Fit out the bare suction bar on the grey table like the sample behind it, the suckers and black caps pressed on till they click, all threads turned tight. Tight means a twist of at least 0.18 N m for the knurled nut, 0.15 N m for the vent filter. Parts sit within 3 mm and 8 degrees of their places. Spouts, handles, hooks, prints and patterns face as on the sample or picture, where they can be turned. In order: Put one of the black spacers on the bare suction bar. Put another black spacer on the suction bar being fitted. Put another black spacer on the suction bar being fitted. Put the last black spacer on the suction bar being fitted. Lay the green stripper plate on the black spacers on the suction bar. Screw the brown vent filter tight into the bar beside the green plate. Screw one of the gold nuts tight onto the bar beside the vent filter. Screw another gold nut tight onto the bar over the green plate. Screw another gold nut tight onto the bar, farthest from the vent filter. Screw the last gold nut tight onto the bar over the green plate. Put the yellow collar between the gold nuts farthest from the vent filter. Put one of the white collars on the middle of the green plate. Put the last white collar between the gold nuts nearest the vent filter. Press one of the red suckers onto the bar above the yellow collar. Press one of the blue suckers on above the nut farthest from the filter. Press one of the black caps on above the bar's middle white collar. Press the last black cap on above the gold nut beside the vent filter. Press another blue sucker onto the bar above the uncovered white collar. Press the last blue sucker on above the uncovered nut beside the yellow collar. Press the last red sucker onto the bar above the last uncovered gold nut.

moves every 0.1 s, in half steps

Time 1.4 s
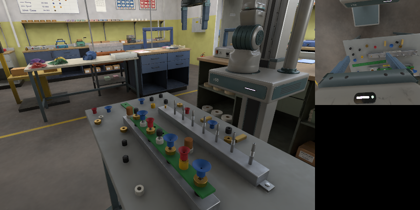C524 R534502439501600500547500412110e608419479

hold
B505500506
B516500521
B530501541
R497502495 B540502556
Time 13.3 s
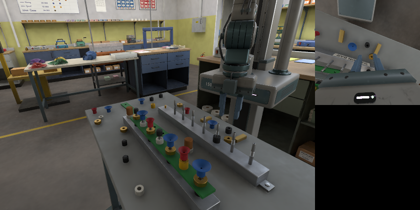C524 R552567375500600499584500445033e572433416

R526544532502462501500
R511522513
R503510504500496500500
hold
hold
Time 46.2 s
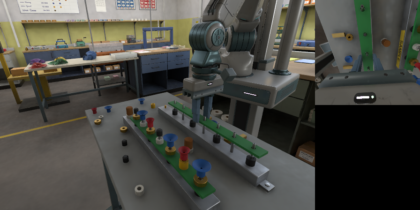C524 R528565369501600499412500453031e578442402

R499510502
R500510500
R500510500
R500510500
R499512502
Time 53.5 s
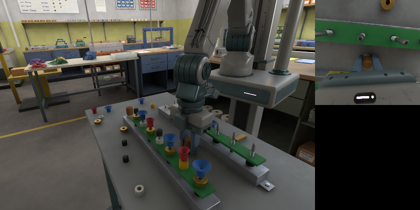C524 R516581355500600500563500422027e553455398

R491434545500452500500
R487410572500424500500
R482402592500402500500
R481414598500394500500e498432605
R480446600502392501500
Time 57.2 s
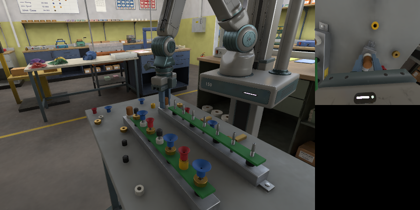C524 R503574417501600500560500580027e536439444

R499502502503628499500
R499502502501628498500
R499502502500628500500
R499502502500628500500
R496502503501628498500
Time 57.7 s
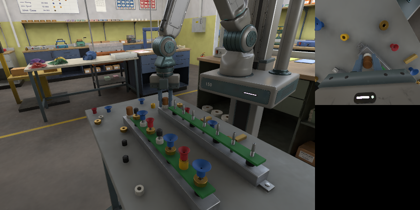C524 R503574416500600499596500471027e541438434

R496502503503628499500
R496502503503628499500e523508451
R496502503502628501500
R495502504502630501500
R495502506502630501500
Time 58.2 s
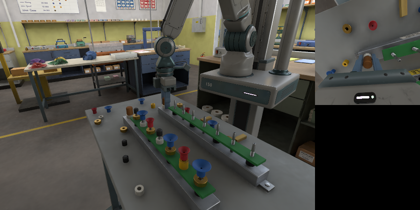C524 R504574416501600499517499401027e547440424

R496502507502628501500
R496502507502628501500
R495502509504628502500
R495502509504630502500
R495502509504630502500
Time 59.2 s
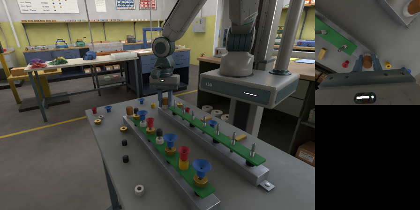C524 R503574415500600499407501536027e558448402

hold
R499502511502502501500
hold
hold
R499500502500500500500
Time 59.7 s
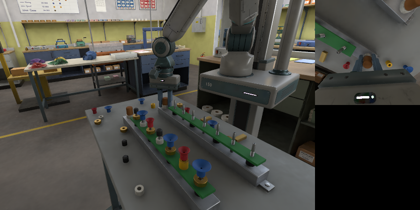C524 R503574415500600499408501539027e558448402

hold
hold
hold
R500500500
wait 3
R500500500500500500510
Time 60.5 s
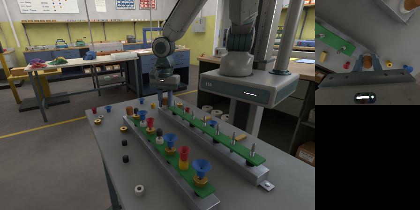C524 R503574415500600499408501539027e559448402

R500500500500500500509
hold
R500500504503468499500
R498502508503422499500
R498502508500388500500
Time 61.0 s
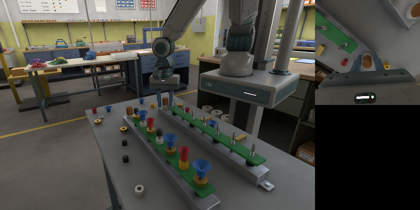C524 R503574416501600500401501516036e557447404

R500500504500378500500
R502500501500376500500
R501500498500376500500
R498500499499376497500
R499498502499376497500
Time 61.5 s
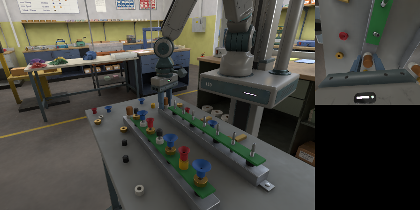C524 R503574416500600500440500420036e551442416

R500498500500376500500e481488537
R500498500500376500500
R501500498500376500500
R499500497498376499500
R500500500498376499500
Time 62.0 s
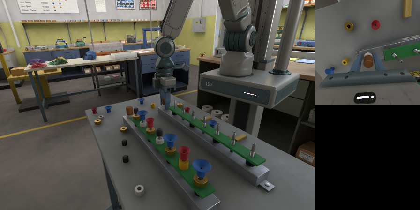C524 R503574416500600500543500410036e545439426

R500498500500376500500
R501500498500376500500
R501500498500378500500
R500500500500378500500
R500498500500376500500e485500533
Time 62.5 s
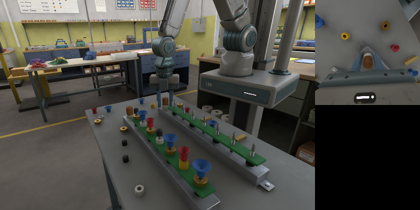C524 R503574416500600500599500486036e540438436

R501498498500376500500
R501500498497376501500
R500500500497378501500
R499500502500378500500
R500500500500408500500
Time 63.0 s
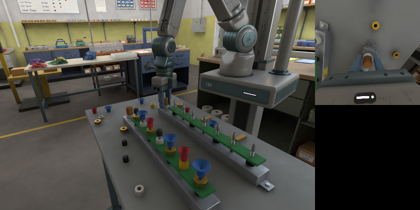C524 R503574416500600500549500587036e535439445

R501500498500456500486
R500500500500520500500
R500500500500578500500
R500500500500616500500
R500500500500628500500
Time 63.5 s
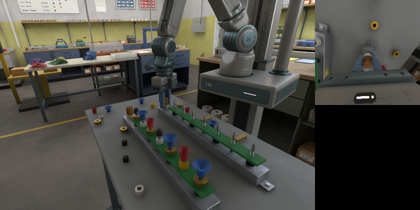C524 R503574416500600500570500572027e536439443

R500500500501628498500
R500502500501626498500e522498453
R500502500500626500500
R497502501502626501500
R497502501501626498500
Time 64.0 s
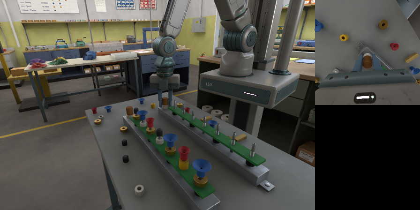C524 R503574416500600500595500469027e542438433

R497502501500626500500
R496502503500628500500
R495502504502628501500
R495502504502626501500
R495502506502626501500
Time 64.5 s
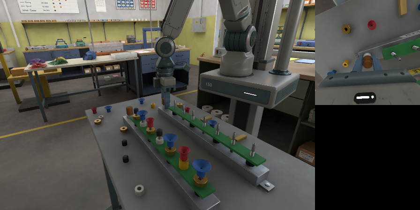C524 R504574416501600499514499401027e547440423

R495502506502628501500
R495502506502628501500
R495502509502626501500
R495502509502626501500
R495502509502628501500
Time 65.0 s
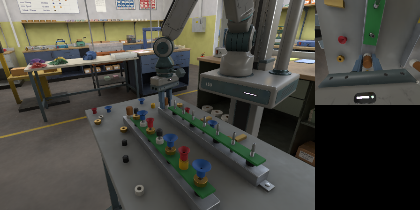C524 R503574415501600499418500443027e553443412

R496502512504628502500
R496502512504628502500
R496502512504626502500
R496502512502596501500
R497502510503548499500
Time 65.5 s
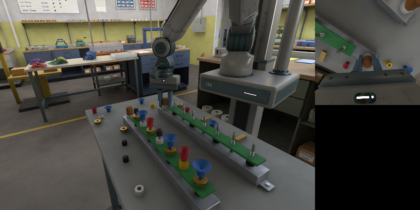C524 R503574415500600499407501538027e558448402

hold
hold
R499500502500500500500
hold
hold
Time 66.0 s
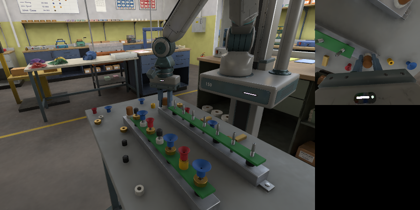C524 R503574415500600498413501549026e559449401

hold
hold
R500500500500500500500
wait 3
R500500500500498500510
R500500500500500500509
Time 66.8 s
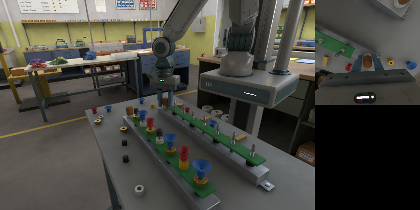C524 R503574415500600499413501549036e559449401

R500500500500500500500
hold
R501500503502484501500
R499500506503438499500
R499502511503396499500
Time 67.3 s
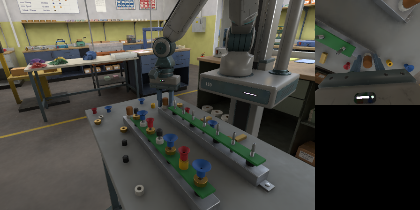C524 R503574415500600500406500534035e558448403

R498502508501376498500
R499500502498374499500
R498498499498374499500
R500498500500374500500
R500500500500374500500
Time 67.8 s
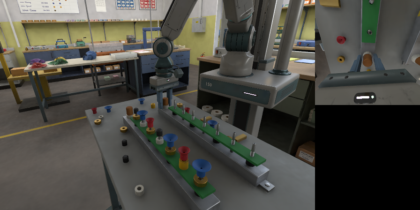C524 R503574417500600500427500432035e551442415

R501500498500374500500e479488536
R500500500501374498500
R501500498501372498500
R501500498498374499500
R500498500498374499500
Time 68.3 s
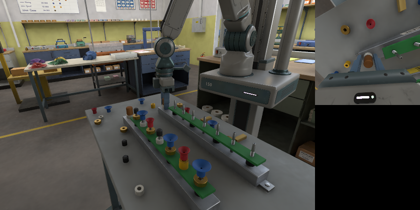C524 R503574416500600500529500404035e546439425

R500500500500374500500
R501500498500374500500
R501500498500374500500
R500498500500374500500
R500500500500374500500
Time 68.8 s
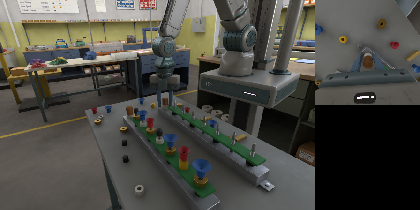C524 R503574416500600500599500484035e540438435

R498500499498374499500e482502536
R500500500498374499500
R501500498499374502500
R501500498499374502500
R500500500500390500500
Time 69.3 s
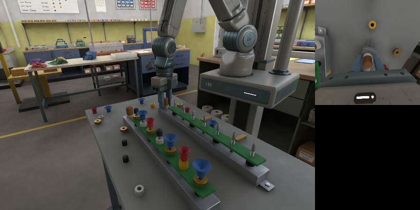C524 R503574416500600500566500575035e535439444

R500500500500434500500
R500500500500492500486
R500500500500558500500
R500500500500604500500
R500500500500624500500
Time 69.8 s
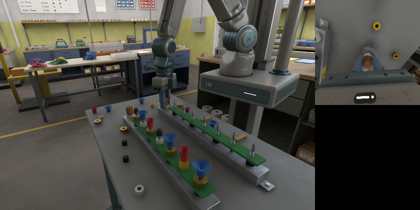C524 R503574416500600500555500583027e536439444

R499500502500628500500
R499500502500628500500
R499500502501626498500
R497500501501626498500
R497500501500626500500
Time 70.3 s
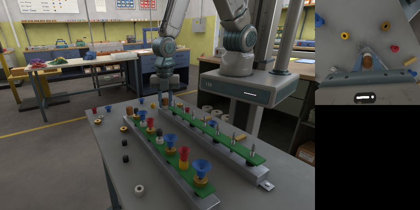C524 R503574416500600500597500477027e541439434

R496500503500628500500
R496500503500626500500
R495500504500626500500
R495500504500626500500
R495500504502628501500e523510451
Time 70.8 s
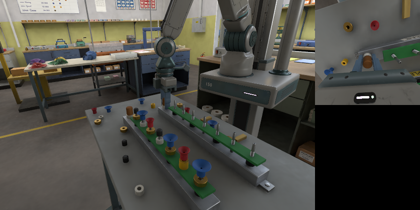C524 R504574416500600499522499403027e546439425

R495500506502628501500
R495500506502628501500
R495500509502628501500
R495500509502626501500
R495500509502626501500
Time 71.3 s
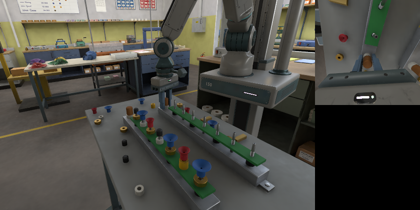C524 R503574415501600499422500437027e552442414

R495502509502628501500
R497502510502628501500
R498502508504626502500e530532446
R498500508504612502500
R496500507502568501500
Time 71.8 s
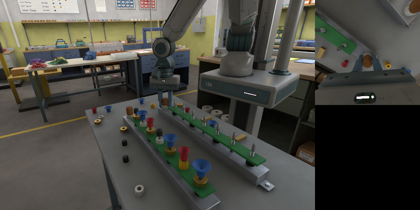C524 R503574415500600499408501539027e558448402

R496500507502526501500
hold
hold
R499500502500500500500
hold
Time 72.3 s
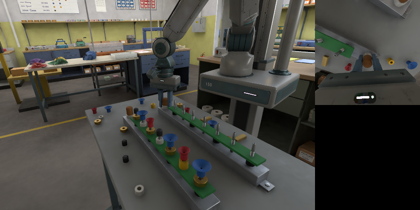C524 R503574415500600499413501550027e559449401

hold
hold
R500500500500500500500
hold
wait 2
R500500500500498500510
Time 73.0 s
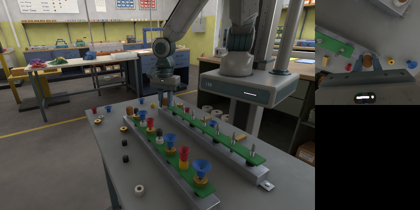C524 R503574415500600499414501550027e559449401

R500500500500500500509
R500500500500500500500
hold
R500500500500496500500
R498500504503456499500
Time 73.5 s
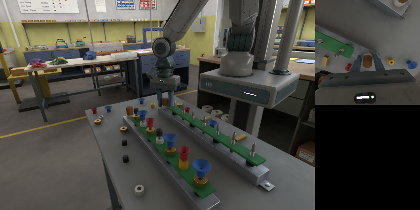C524 R503574415500600499413501550036e559449401

R496500507503410499500
R496500507500380500500
R498500504498374499500
R500500500500374500500
R501500498500374500500
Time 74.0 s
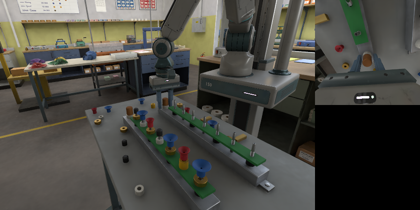C524 R503574416500600500405500468036e553444411

R501500498501374498500
R500500500501374498500e478488538
R500500500498372499500
R501500498498372499500
R500498500500374500500
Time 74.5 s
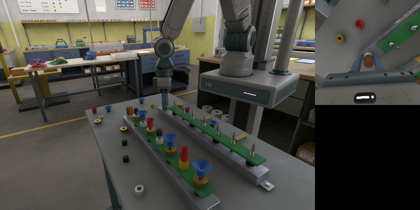C524 R503575416500600500487500401036e547440422

R501498498500374500500
R501500498500374500500
R500500500500374500500e481496533
R498500499500374500500
R501500498500374500500
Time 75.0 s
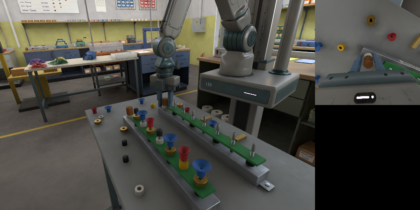C524 R503574416500600500589500454036e542439431

R500500500500374500500
R500500500500374500500
R501498498500374500500
R501500498498374499500
R500500500498374499500
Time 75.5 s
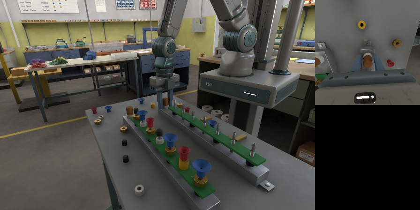C524 R503574416500600500586500550036e536439442

R500500500499378502500e483506534
R500500500499416502500
R503500499500466500486
R500500500501532498500
R500500500500584500500
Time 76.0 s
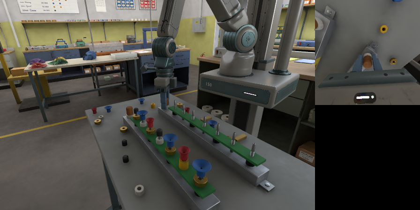C524 R503575416500600500541500591027e534440446

R500500500500614500500
R499500502501622498500
R499500502501622498500
R499500502501620498500
R499500502501620498500
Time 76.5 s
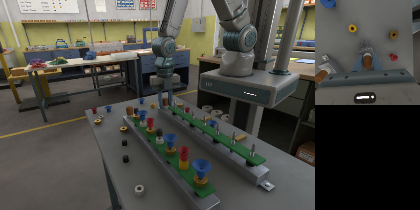C524 R503575416500600499599500512027e539439437

R499500502501618498500
R497500501503582499500
R496500503501538498500
R496500503500508500500
hold
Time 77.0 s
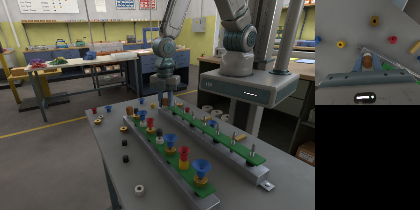C524 R503575416500600500589500455027e542439432

hold
R496500503500542500500
R496500503500588500500
R496500503502612501500
R495500504502614501500e522506457
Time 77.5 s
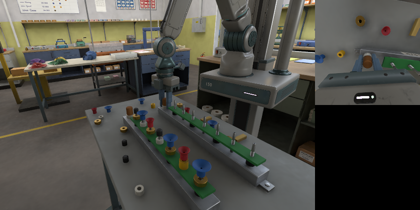C524 R503575416500600500566499425027e544439428

R495500504500614500500
R495500504502614501500
R496500507502614501500
R496500507502608501500
R496500507502570501500
